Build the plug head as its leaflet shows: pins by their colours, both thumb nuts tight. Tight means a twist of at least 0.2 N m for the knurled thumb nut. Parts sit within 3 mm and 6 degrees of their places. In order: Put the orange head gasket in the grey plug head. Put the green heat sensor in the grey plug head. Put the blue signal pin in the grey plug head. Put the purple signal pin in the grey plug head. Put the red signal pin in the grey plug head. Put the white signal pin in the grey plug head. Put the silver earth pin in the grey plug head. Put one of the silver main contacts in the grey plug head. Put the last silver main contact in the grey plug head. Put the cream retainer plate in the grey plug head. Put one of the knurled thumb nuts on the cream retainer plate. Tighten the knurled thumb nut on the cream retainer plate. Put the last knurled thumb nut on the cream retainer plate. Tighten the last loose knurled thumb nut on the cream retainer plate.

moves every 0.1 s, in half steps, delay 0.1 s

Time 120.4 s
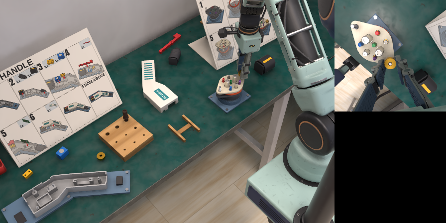C550 R554756510500600500492500600026e549623448

R500500500500430498500
R502500500500388500500
R500500500500382500500
R500500500500380500500
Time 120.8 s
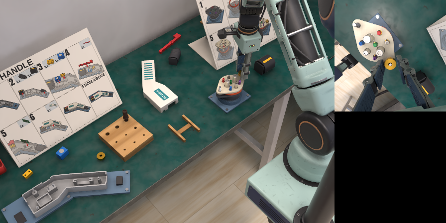C550 R554756510500600499464501593031e551623449

R500498500500380500500
R500498500500382500500
R500500500500398500493
R500502500500482500500
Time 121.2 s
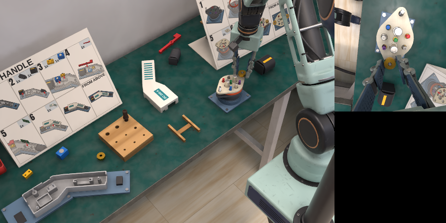C550 R553756510501600500404501529031e560621451

R500500500500570500500
R498500500500612502500
R498500500500620502500
R498500500500622500497
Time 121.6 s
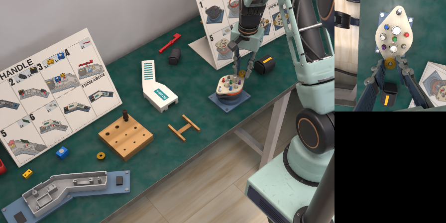C550 R554756510500600500416500554026e558621450

R498502500500618498497
R498502500500618500497
R498502500500602500504
R498502500500520500500
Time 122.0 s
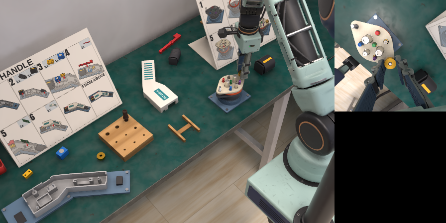C550 R554756510500600500491500600026e548624448

R500500500500430500500
R504498500500388500500
R502498500500382500500
R500500500500382500500
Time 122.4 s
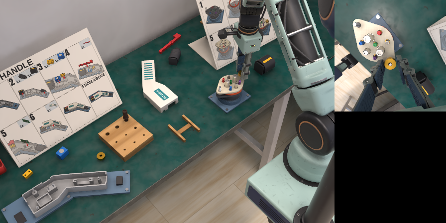C550 R554756510500600499463500593030e551623449

R500500500500380500500
R500500500500382500500
R500500500500400500493
R500500500500480500500
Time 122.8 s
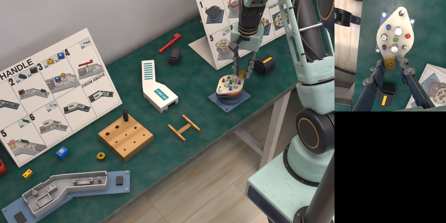C550 R553756510501600500405501530030e560621451

R500500500500570500500
R498500498500614500500
R498500498500620500500
R498500498500618500496
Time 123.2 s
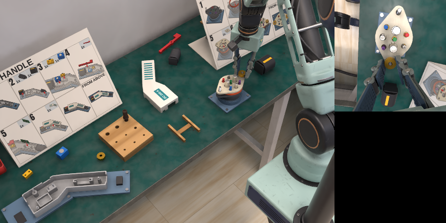C550 R554756510500600500411501545027e557622450

R498500500500620500500
R498500500500620500500
R498500500500600500514
R498500498500518500504
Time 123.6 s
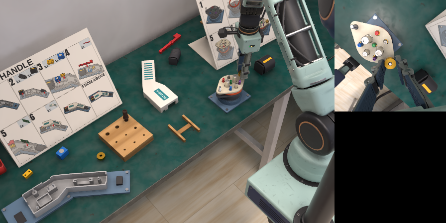C550 R554756510500600500492500600026e548624448

R498502498500428500500
R504500500500388498500
R502500502500380500500
R500500502500382500500
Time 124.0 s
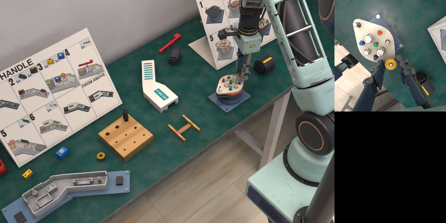C550 R554756510500600499464501593030e550623448

R502500502500382500500
R500498500500382500500
R500500500500398500493e544494509
R500500500500482500500
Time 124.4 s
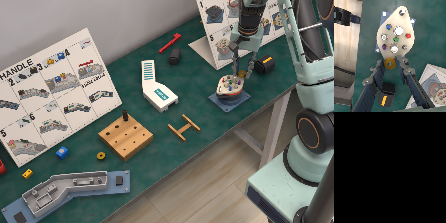C550 R554756510501600500404501529030e559621451

R500500500500570502500
R498500500500614500500
R498500500500620500500
R500500500500620500496
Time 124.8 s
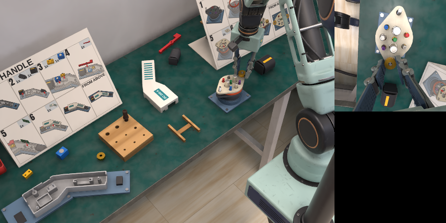C550 R554756510500600500416500555027e558622450

R500500500500620500500
R500500500500618500500
R500500500500600498514
R500500500500518498504
